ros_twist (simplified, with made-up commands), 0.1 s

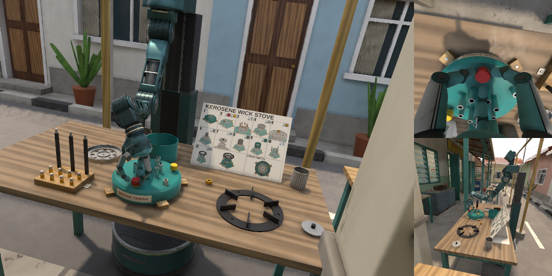R 541 173 95, 0 -1 -100, -29 -96 1, 37, tips 0 -27 152, 23 13 152, -23 13 152. Base. Camera 1279 621 595, -89 -26 -36, -32 94 12

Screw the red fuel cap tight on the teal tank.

twist: {linear: {x: -0.001, y: -0.007, z: -0.024}, angular: {x: 0.00, y: -0.02, z: 1.96}}
gripper: {position: 0.030}
thumb: {thumb_x: 0.000, thumb_y: 0.000, thumb_z: 0.000}
index: {index_x: 0.000, index_y: 0.000, index_z: 0.000}
middle: {middle_x: 0.000, middle_y: 0.000, middle_z: 0.000}
cmd_vel: {linear: {x: 0.000, y: 0.000}, angular: {z: 0.00}}
